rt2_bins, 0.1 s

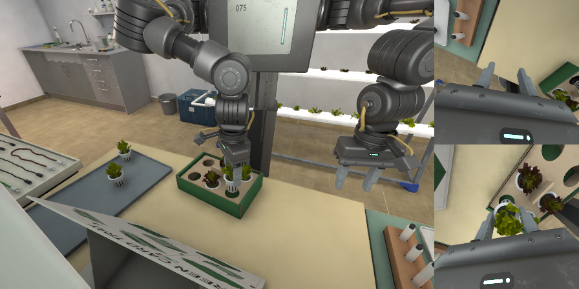R 485 -39 130, 0 0 -100, -86 -51 0, 52. L 514 254 169, 0 1 -100, 4 -100 -1, 50. Base. Camera 926 27 533, -81 -20 -55, -21 98 -4

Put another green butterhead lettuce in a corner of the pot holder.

0 128 128 116 128 128 128 139 128 128 128 128 128 128 140 128 128 128
